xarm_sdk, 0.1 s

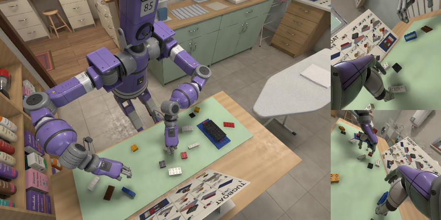R 413 -436 1005, 0 0 -100, 80 60 0, 78, tips 15 0 124, 23 93 125, 6 94 125, -10 40 66. L 466 -170 942, 0 0 -100, -75 66 1, 37, tips 15 -11 124, 15 -83 125, 6 -44 74, -10 -40 66. Base. Camera 733 -429 1729, -45 42 -79, 71 71 -3
right.set_servo_cartesian([413.0, -435.7, 1004.6, -180.0, 0.0, 127.0])
right.set_gripper_position(690)
right.move_thumb(15.3, 0.4, 124.1)
right.move_index(23.4, 93.2, 125.2)
right.move_middle(6.4, 93.5, 125.0)
right.move_ring(-9.8, 40.3, 65.7)
left.set_servo_cartesian([465.7, -169.5, 942.2, 179.6, 0.0, -131.1])
left.set_gripper_position(331)
left.move_thumb(15.0, -10.9, 124.5)
left.move_index(15.0, -82.5, 125.5)
left.move_middle(6.4, -43.9, 74.4)
left.move_ring(-10.1, -39.7, 65.8)
base.move(0.0, 0.0, 0.0)

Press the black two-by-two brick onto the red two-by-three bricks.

right.set_servo_cartesian([404.4, -482.4, 1008.6, -180.0, 0.0, 123.5])
right.set_gripper_position(692)
right.move_thumb(15.5, 0.5, 124.1)
right.move_index(23.4, 93.1, 125.2)
right.move_ring(-9.8, 40.5, 65.4)
left.set_servo_cartesian([482.6, -216.9, 933.2, 180.3, 0.3, -123.6])
left.set_gripper_position(327)
left.move_thumb(15.2, -11.5, 123.6)
left.move_index(15.1, -82.5, 124.7)
left.move_middle(6.4, -44.2, 74.4)
left.move_ring(-9.9, -39.4, 66.1)
